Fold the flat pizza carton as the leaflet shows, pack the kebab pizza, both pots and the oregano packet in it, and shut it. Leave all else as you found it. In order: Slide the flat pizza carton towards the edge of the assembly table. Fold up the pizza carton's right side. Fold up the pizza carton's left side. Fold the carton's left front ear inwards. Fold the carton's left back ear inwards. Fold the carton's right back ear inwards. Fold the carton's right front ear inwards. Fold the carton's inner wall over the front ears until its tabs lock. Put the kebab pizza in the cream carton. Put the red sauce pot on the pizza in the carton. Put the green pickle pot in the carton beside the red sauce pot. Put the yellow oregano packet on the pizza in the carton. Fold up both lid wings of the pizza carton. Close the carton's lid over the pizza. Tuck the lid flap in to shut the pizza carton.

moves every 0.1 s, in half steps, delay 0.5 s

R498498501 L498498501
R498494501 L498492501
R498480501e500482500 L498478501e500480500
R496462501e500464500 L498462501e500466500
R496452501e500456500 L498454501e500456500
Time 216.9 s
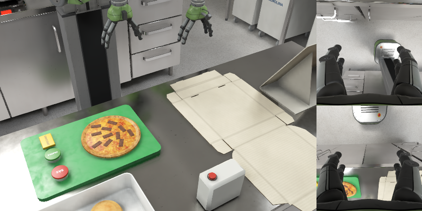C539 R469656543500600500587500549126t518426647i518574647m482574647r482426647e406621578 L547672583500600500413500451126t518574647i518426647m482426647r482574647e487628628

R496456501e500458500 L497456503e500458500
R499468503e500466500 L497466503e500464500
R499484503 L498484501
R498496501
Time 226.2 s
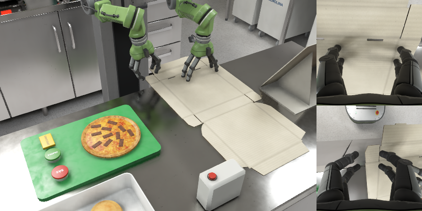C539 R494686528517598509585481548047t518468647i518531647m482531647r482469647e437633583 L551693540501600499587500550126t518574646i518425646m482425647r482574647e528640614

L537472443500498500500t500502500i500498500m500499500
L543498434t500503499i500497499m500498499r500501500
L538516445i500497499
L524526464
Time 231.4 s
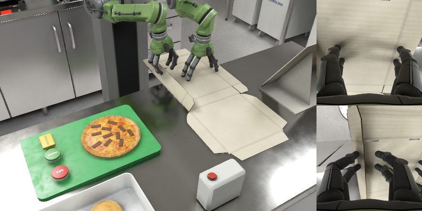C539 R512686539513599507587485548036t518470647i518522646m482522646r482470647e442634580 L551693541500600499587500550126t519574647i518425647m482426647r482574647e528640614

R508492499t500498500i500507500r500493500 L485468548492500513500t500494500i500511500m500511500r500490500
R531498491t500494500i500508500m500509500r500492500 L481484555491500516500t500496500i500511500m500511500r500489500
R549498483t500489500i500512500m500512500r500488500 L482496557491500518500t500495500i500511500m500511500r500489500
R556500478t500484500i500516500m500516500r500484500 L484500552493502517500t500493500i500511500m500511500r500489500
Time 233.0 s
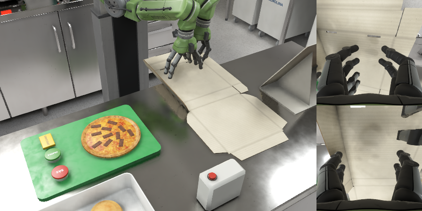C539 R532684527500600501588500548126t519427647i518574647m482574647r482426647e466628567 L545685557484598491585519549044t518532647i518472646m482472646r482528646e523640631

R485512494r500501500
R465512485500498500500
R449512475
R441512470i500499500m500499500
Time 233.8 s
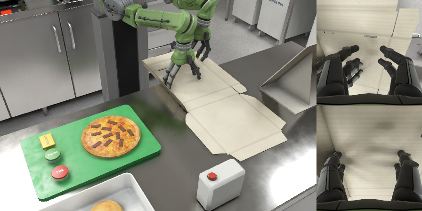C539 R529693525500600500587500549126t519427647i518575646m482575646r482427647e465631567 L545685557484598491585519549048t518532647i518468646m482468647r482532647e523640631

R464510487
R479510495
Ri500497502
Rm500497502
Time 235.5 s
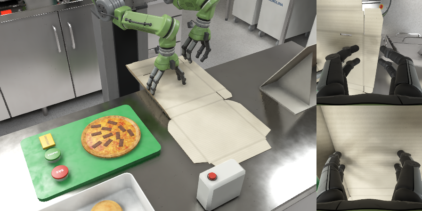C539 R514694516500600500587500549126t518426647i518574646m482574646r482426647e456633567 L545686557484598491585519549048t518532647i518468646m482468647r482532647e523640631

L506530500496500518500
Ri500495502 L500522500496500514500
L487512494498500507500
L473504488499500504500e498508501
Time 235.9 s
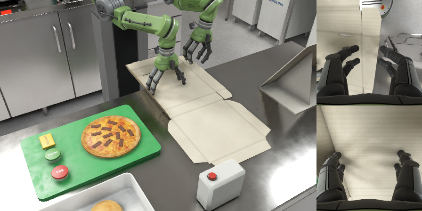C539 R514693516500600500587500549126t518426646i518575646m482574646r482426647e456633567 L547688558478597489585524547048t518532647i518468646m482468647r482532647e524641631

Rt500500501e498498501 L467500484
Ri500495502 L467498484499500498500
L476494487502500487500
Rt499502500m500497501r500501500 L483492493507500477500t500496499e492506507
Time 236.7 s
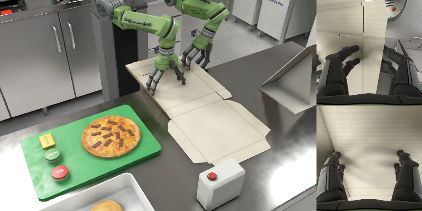C539 R514693516501600499587500549126t519425647i518573647m482573647r482425646e455632567 L543695555464592486580538546051t519535647i518468646m482468647r482532647e525642629

Rt501505502i500499500m500500499r500504502 L481480488514500472500t500490499r500498499
Rm500501500 L478476484512500475500t500489498
Rt501506502i500501500 L475474483507500485500t500488498r500497499
Ri500501500m500502500r500505502 L473476482
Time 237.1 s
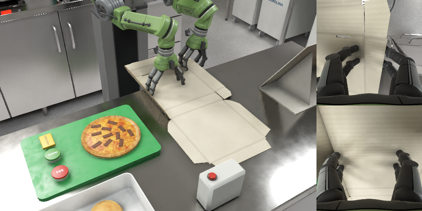C539 R513693516501600500587499550126t518424646i518572647m482572647r482424645e455633567 L541694555483598492586519547053t519537647i518468646m482468647r482533647e523642630

Rt501506502i500502499 L470478481496500508500t499488498
Rm500502499 L468482481493498515500t499488498r500497500
Ri500502499 L469490483489498518500
Ri500502499m500502499r500505502 L468496481488500521500t500491499
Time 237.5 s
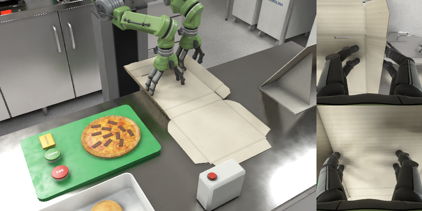C539 R513693516501600500587499550126t518424646i518571647m482571647r482424646e455633567 L539691553502600501588497547052t519536647i518468646m482468647r482534647e523641627

Rt500506502i500502500 L471504483487500524500
Ri500503500 L474510486487500524500
L482510491491500516500t500493499r500497500
L492504496t500494499
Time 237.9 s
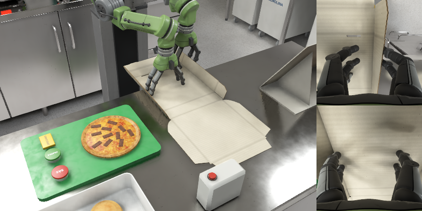C539 R513693516501600500587499550126t519425646i518572647m482573647r482425646e455633567 L533687550500600500588500548047t518531646i518468646m482468647r482533646e523640625

Ri500502499 L505494502502500495500t500495499
L515486507508500487500t500496499r500496500
Rm500501500 L523480511511500482500r500497500
Ri500502499 L524476515511498482500t501498499
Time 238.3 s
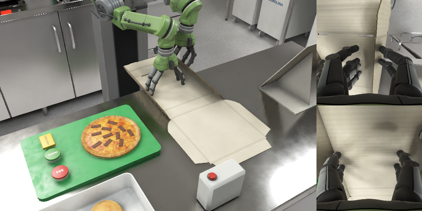C539 R513693516501600499587500550126t518426646i518574647m482574646r482426646e455633567 L527687547484598491586518547045t518529646i518468646m482468647r482533646e523641626

Rm500501500 L519462512509498484500t501499500r500499500
R501512504 L517452511506500487500t500498500i500502500m500501500r500501500
R515512488 L524464519t500499500
R533510472 L535488532t500501500i500502500m500503499r500499500
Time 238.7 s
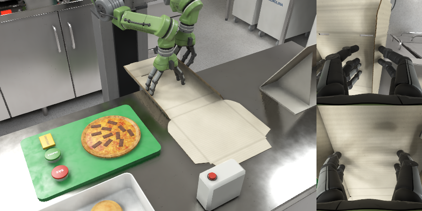C539 R513693516500600500587500549126t518426646i518574647m482574646r482426646e455633567 L530685548489599494587512547044t518528646i518468646m482468647r482531646e523640625

R544510462 L542500536502498499500t500502501i500502500m500502500r500499500
R545510459500498500500m500499500r500504502 L544500536t500501501i500502500m500503500r500498500
R545510459i500499500 L544500536t500498499i500504499m500504499r500496499
R541510460501498497500 L542500534t500492498i500511498m500511498r500489498
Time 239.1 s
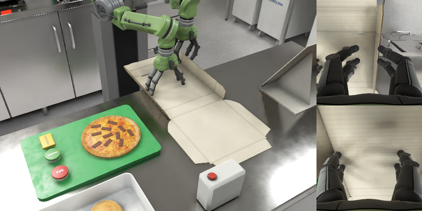C539 R513694515500600500587500549126t519426646i518575646m482575646r482426647e457632566 L534677551500600499588500548042t519527646i518469646m482468647r482530646e523636625

R535510467501498497500t499503502m500498501r500503501 L540500535502498499500t500499500i500501500m500502500r500499500
R525510474i500498501m500497501 L538500537t500494499i500508498m500509498r500492498e495494521
R514510485t499503501r500503501 L540500537500498500500t500502501i500498501m500498501r500502501e492494520
Ri500498501m500497501 L538500536
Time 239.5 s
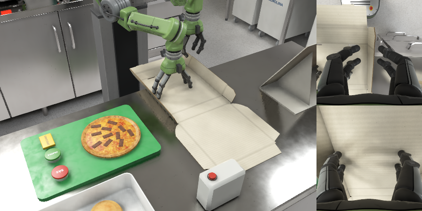C539 R521694509500600500587501549126t519427647i518576646m482576646r482427647e464630560 L541677558500600500587500548042t519528647i518471646m482471647r482529646e523637629

L522500522
Ri500498501
Ri500497501
Rm500497502r500503501 L499500498
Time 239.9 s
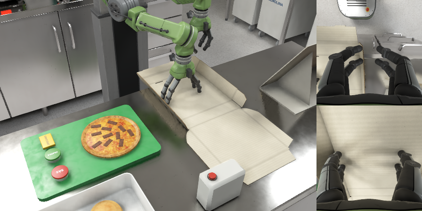C539 R529693502499600500587501550126t519427647i518575646m482575646r482427647e472625553 L550677565500600500587500549031t519523646i518477645m482477646r482523645e522636633

Rt499503501i500497502
hold
Rt498503501
R498510501500498500500m500496501 L501500497
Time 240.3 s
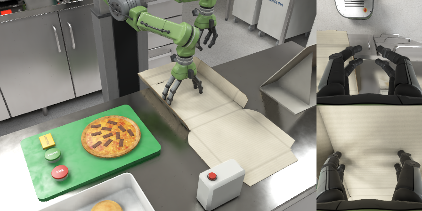C539 R530693501500600500587500550126t519426647i518575646m482575646r482426647e472625552 L555677570500600500587500550034t519525646i518475646m482476646r482524646e521636635

Ri500497501
hold
Ri500497501r500503501
Rt500503501
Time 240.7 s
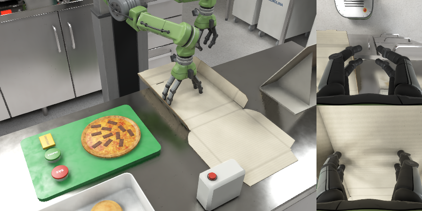C539 R530693501500600500587500550126t519426647i518575647m482575647r482426647e472625552 L555677570500600500587500550034t519525646i518475646m482475646r482524646e521636635

L503514503
L511538507
L513554508
L508554506499498498500
L497540499
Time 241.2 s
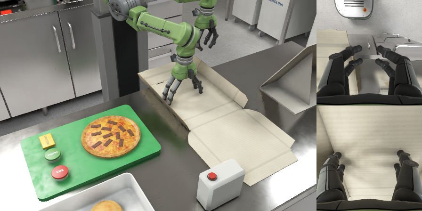C539 R530693501500600500586500550126t518426646i518574647m482574647r482426646e472625552 L556677570500600500587500550034t519525646i518475646m482475646r482524646e521636635

L484518491
L474500486t500501500i500499500m500499500r500502500
Ri500497500 L471492483
Rm500498501 L469490479t500503500i500497500m500496500r500503500
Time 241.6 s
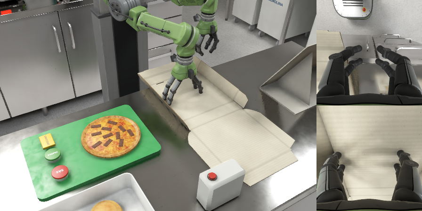C539 R530693501500600500586500551126t518426646i518574647m482574647r482426646e473625552 L558685571500600500587500550034t519525646i518475646m482475646r482524646e521639636

Rt500504502 L466494474m500495500
Ri500497501 L467496467t500503500i500496500m500493500r500504500
L472496461m500493500
L479496457t500503500i500497500m500493500r500503500
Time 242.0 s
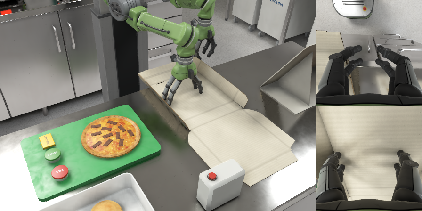C539 R530693501500600500586500551126t518426646i518574647m482574647r482426646e472625552 L554688569501600500586499550035t519526646i518475646m482476646r482526646e521640637

Ri500497502 L486498454m500494500
L498498450
L506498451m500497501
L516500454t500499500i500501500m500500501r500499500
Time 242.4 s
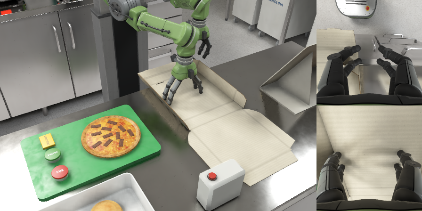C539 R530693501500600499586500551126t518426647i518574646m482574647r482426646e473625552 L548687563501600500586499551041t519529646i518471646m482472646r482529646e522639635

L524500460t500494499i500508499m500509499r500492499
Rt500503501r500503502 L522500473t500488497i500518496m500519496r500482496
L511498488t500501500i500499500m500503500r500501500
L503498497500500500500
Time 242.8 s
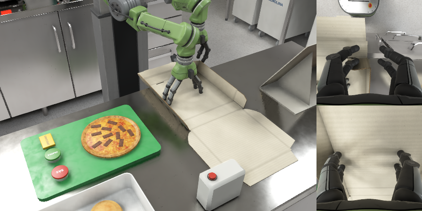C539 R530693501500600499586500551126t518426647i518574646m482574647r482426647e473625552 L546687552500600500586499550046t519531646i518469646m482466646r482531646e525638624

R494510502r500503501 L500498500m500492502r500510502
Lt500498500i500503500m500503500r500497500
L498500501t500488498i500518496m500518496r500482496
Lt500477493i500533488m500533487r500466487
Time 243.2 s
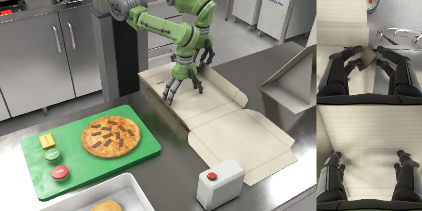C539 R530693501500600500586500551126t519426647i518574647m482574647r482426647e473625552 L550687546500600500586500550027t519523645i518480644m482476645r482521645e527638619

Rt500502501 Lt500475490i500536483m500537482r500463482
Rt500502500 L497500499t500505503i500489505m500491504r500508503
Lm500484507r500515506
Rr500503500 Lm500481507r500516506
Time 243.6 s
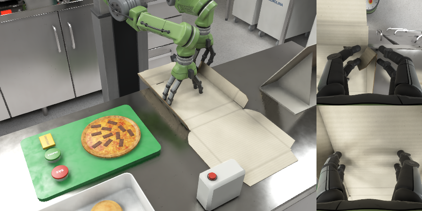C539 R530693501500600499586500551126t519426647i518574647m482574647r482426647e472625552 L550687546500600500586500550037t519528646i518474646m482472647r482526646e527638618

Ri500496502 Lm500487503r500507502
Lt500498500i500501500m500500501r500497500
Rt499502501r500502501 L499500498t500496499i500507498m500510497r500491497
Lt500486495i500521492m500526491r500477491
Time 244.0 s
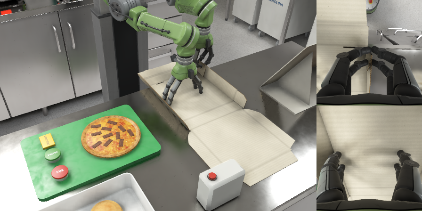C539 R530693501500600499586500551126t519426646i518574647m482574647r482426647e472625552 L550687546500600500586500550015t519518645i518486645m482483645r482517645e527638618

Lt500478490i500532483m500537482r500466483
Ri500496501 Li500526486m500529485
Rm500497501 Lt500491495i500513493m500517491r500480489
Lt500498499i500503499m500508496r500489495
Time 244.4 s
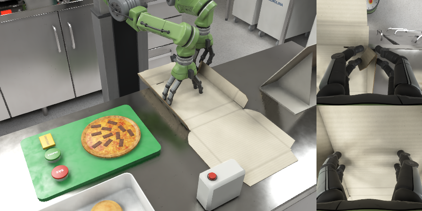C539 R530693501501600500586500551126t519426646i518574647m482574647r482427646e472625552 L550687546500600500586500550024t519520646i518480647m482474648r482522647e527638618

Lt500505502i500494503m500499501r500498500
Lt500511503i500486505m500491503r500506502
Rt500503502r500503502 L497498499m500492503r500506502
Lt500495498i500506497m500508497r500490496
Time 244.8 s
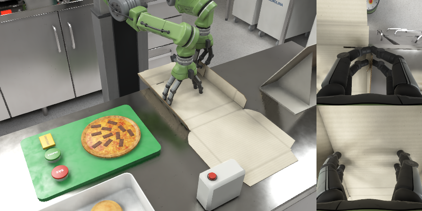C539 R530693501501600500586500551126t518426646i518574647m482574647r482426646e472625552 L550687546500600500586500550000t519508642i518498640m482492642r482510643e527638618

Rm500498501 Lt500480490i500527485m500527485r500472484
Rt500504501 Lt500474486i500534477m500535477r500463476
Lt500483490i500523484m500528481r500468479
Lt500490495i500514492m500521488r500476486
Lt500496498i500506497m500513494r500484492
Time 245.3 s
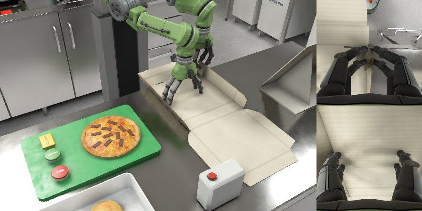C539 R530693500501600499586500551126t518426647i518574647m482574647r482426647e472625552 L550687546500600500586500550016t519518645i518486644m482485645r482516645e527638618

Rt500503501 Lt500503501i500497502m500505499r500493497
Lt500510503i500488505m500495502r500503501
Lt500511504i500485506m500491503r500506502
Rr500502500 Lt500503501i500495502m500499500r500498499
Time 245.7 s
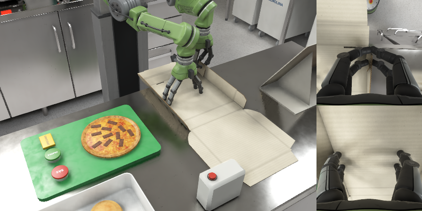C539 R530693500500600499586500551126t518426647i518574647m482574647r482426647e472625552 L550687546500600500586500550000t519508641i518498639m482493642r482510643e527638618

Lt500486494i500518491m500519491r500480490
Lt499474486i500534478m500534479r500465478
Lt500478488i500529480m500530480r500467478
Rt499504502i500497502m500498501 Lt500487493i500518489m500525484r500472483
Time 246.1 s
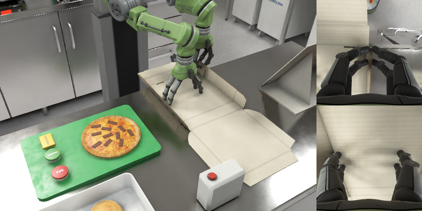C539 R530693500500600499586500551126t519426647i518574647m482574647r482426647e472625552 L550687546500600500586500550013t519517644i518488644m482488644r482514644e527638618

Rr500502501 Lt500493497i500509495m500517491r500480489
Lt499500500i500501500m500509496r500488495
Lt500507502i500492504m500500501r500497499
Ri500497501 Lt500513504i500484506m500491503r500507502
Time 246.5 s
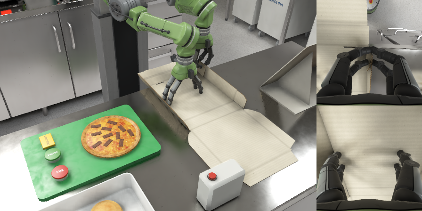C539 R530693500500600499586500551126t519426647i518574647m482574647r482426646e472625552 L550687546500600500586500550000t518508641i518498638m482493642r482510643e527638618

Rt500503501 Lt500510504r500506502
Lt500494498i500507497m500509496r500489495
Lt500478490i500529484m500528484r500470484
Lt500473485i500535477m500535477r500463476
Rt500503501i500497500 Lt500483491i500522485m500528482r500468480
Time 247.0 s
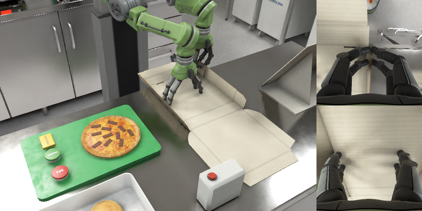C539 R530693500500600500586500551126t518426647i518574647m482574647r482426647e472625552 L550687546500600500586500550003t518513642i518494641m482491643r482511644e527638618

Rt500502501 Lt500490495i500513493m500521488r500476486
Lt500497498i500505498m500513493r500484492
Lt500504501i500496502m500505498r500493497
Rm500498500 Lt500510503i500487505m500495502r500503501
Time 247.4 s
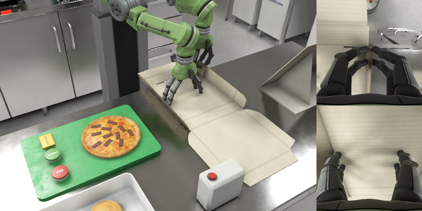C539 R530693500500600500586500551126t518426647i518574647m482574647r482426647e472625552 L550687546500600500586500550000t518509641i518497639m482492642r482510643e527638618

Lt500512504i500484506m500492503r500507502
Rt500502500 Lt500497499i500503499m500508497r500490496
Ri500497502 Lt500480491i500525486m500526486r500473485
Lt500474486i500534478m500533478r500464477
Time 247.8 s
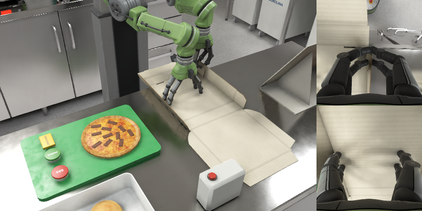C539 R530693500500600499586500551126t518426647i518574646m482574647r482426646e472625552 L550687546500600500586500550000t518509641i518498639m482492642r482510643e527638618

Lt500484491i500523485m500528481r500468479
Lt500491495i500513492m500521487r500475485
Rm500498501 Lt500497499i500505498m500513494r500484492
Lt500504501i500496502m500504498r500493496
